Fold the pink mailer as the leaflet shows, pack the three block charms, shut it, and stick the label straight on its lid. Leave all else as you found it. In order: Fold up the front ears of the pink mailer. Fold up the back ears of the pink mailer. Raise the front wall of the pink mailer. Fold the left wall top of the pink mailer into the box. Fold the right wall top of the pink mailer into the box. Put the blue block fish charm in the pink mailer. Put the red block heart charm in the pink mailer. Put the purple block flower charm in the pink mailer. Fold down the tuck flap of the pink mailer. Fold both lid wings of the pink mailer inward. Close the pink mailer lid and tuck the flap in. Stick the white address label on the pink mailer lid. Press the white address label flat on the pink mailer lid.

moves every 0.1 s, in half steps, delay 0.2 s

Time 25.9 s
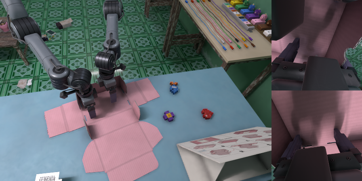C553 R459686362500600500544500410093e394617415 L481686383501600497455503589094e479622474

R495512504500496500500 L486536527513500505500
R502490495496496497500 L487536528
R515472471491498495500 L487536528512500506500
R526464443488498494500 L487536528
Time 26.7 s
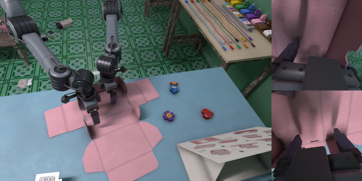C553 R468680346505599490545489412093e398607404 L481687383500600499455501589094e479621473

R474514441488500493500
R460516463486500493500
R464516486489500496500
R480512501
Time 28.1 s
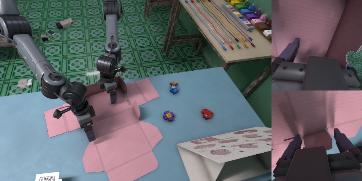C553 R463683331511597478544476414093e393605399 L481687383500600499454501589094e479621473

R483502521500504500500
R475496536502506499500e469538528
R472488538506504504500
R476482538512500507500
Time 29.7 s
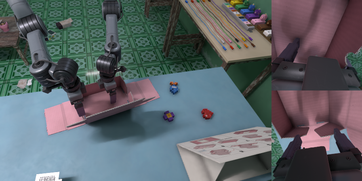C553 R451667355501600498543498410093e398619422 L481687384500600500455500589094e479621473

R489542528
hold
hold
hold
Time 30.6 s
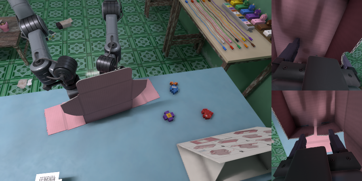C553 R450669358500600499543499410065e398619423 L481687384500600500455500589093e478622474

L492530520512502506500
L493504512500508500500
L493472503491514495500
L496432500
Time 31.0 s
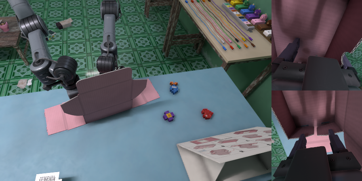C553 R450669358500600499543499410065e398619423 L481687384501600499455501589094e477623476

L502410504500502500500
L507406510
L520412515501500502496
L545440516499492503500
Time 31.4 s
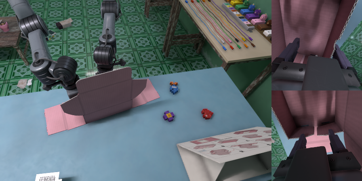C553 R449669358500600499543499410065e399619423 L480671384503600494460506591094e476624477

L565470520497484504500
L565492520495474504496
L558502519494468507500
L557506517493466508496
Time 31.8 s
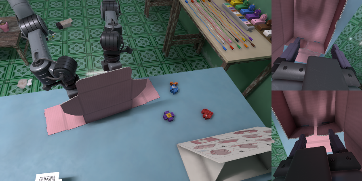C553 R449669358500600499543499410065e399619423 L492659386501600492452507587086e477624479

L558506515492466506500
L556506515492464506496
L557506517492464506500
L555506518492466506496
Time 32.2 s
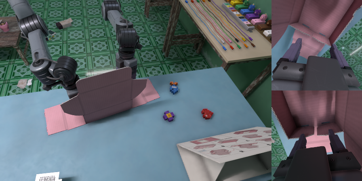C553 R449669358500600499543499410065e399619423 L504660389498599486431509571078e478625481

L554508516492466506500
L554514516492464506496
L554518516492466506500
L552522515492466506496
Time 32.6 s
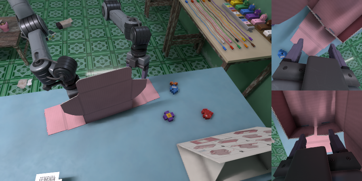C553 R449669358500600499543499410065e399619423 L517661392498598479413509549070e479626483

L550526516492466506500
L547532515492464506496
L543538515492464506500
L536546514492466506496
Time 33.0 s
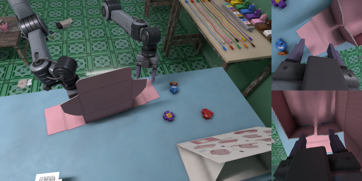C553 R449669358500600499543499410065e399619423 L529666394499596472403506524062e478626484

L528550511492466506500e481500493
L517552507492466506496e477500493
L508548507492466506500e484502503
L503542507492464506496e488504512
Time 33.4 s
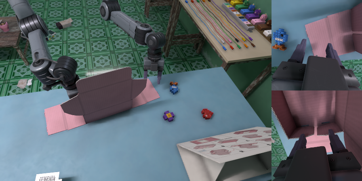C553 R449669358500600499543499410065e399619423 L536676396503594466400502497054e474626483

L501536506492464506500e491504513
L498528505492466506496e492506515
L498522505494470505500e494506516
L500512504495482503500e498504510
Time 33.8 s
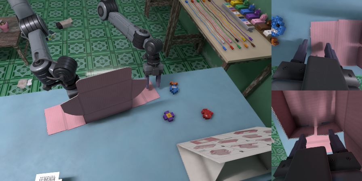C553 R449669358500600499543499410065e399619423 L537684396508592462405496471046e472627486

L498506505498494501500
hold
hold
L483510501
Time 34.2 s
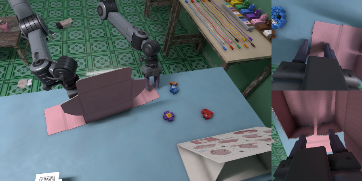C553 R449669358500600499543499410065e399619423 L537685396511591460409493460046e472628487

L469508495
L466496494
L474480497
L470464492499502503497
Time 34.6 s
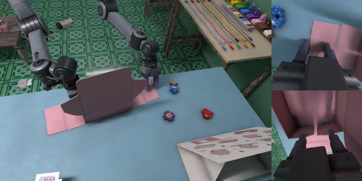C553 R449669358500600499543499410065e399619423 L535685395512591460409494459047e471628488

L462456489
L450450484
L439452478499504507500
L425460473
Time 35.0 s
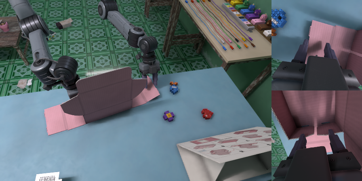C553 R450669358500600499543499410065e399619423 L533676394514591461409496458047e473629490

L428472474
L483488497
L542496522
L544496523
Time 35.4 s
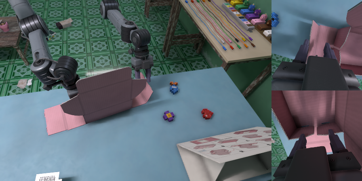C553 R450669358500600499543499410065e399619423 L522666390512591461409495459044e474629491

hold
hold
hold
hold
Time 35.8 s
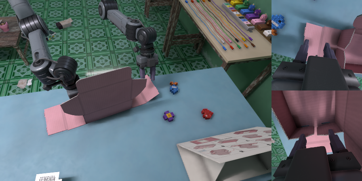C553 R450669358500600499543499410065e399619423 L529666393511591460409493460044e473629489

hold
L497504508
L498504510
L497504508
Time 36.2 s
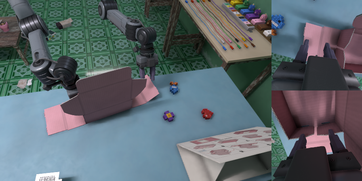C553 R450669358500600499543499410065e399619423 L529666393510591460409493460044e472629489

hold
hold
hold
L526534518
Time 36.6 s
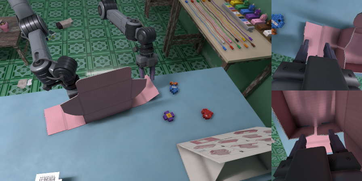C553 R450669358500600499543499410065e399619423 L529666393510591460409493460044e472629489

L552566531
L539586526
L512588512e503500501
L485546501
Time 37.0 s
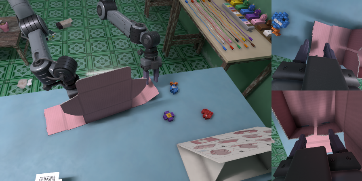C553 R450669358500600499543499410065e399619423 L536675397510591460409493460044e471628488

L469490495502498499496
L450450484
L440438480
L445456482
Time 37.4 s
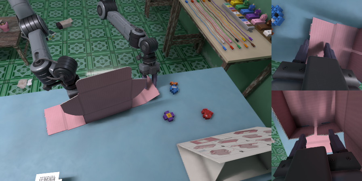C553 R450669358500600499543499410065e399619423 L531678395511591460409494459043e471629490

L467482491498500501496
L484498499
L492502502500502500496
hold
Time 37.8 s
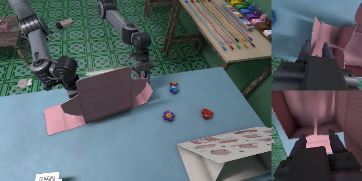C553 R450669358500600499543499410065e399619423 L524672391511591460409493459036e471629491

L498502505501500502496
hold
L497502504500500500496
hold
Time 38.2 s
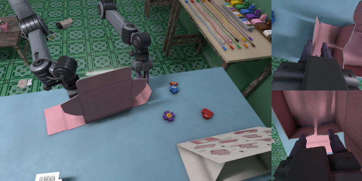C553 R450669358500600499543499410065e399619423 L524672391511591460409493460028e471629491

L498504505500500500496
hold
L495504504500500500496
L495502504
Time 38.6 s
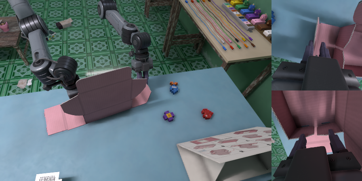C553 R450669358500600499543499410065e399619423 L524672391511591460409493460021e471629491

L498502505501500502496
hold
L497502504500500500497
hold
